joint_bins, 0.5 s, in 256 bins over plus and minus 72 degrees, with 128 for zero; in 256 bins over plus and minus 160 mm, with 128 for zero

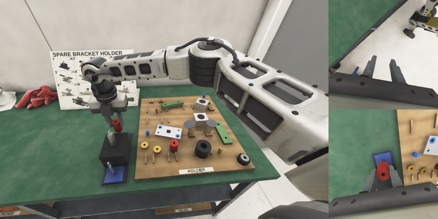R joints 96 2 -103 66 -79 81 76, 497 27 904, 0 0 -100, -24 -97 0, 31. L joints 86 99 -74 120 -83 100 -45, 291 435 978, 0 0 -100, -92 -40 0, 36. Torso joints 372. Base. Head -20 40. Camera 120 -29 1255, 72 -26 -65, -34 -94 0

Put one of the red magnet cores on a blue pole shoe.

121 127 124 126 123 121 128 1 128 128 128 128 128 128 128 83 128 128 128 128 128 128
